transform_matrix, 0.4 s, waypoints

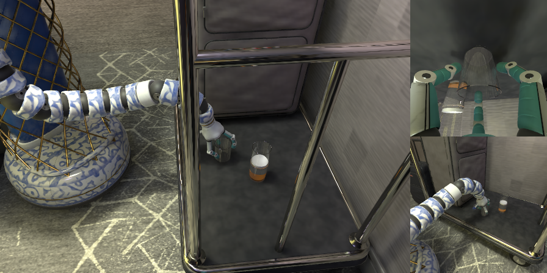R 699 315 304, 34 22 -91, -4 97 22, 74, tips 0 -44 147, 39 23 146, -40 23 146. Camera 1207 -490 1307, -43 57 -70, 80 60 0
matrix: -0.938 -0.040 0.344 0.699 0.039 0.975 0.219 0.315 -0.344 0.219 -0.913 0.304; gripper: 0.074; thumb: 0.000 -0.044 0.147; index: 0.039 0.023 0.146; middle: -0.040 0.023 0.146

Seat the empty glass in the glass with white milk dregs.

gripper: 0.056; thumb: 0.000 -0.036 0.146; index: 0.030 0.018 0.146; middle: -0.031 0.017 0.146
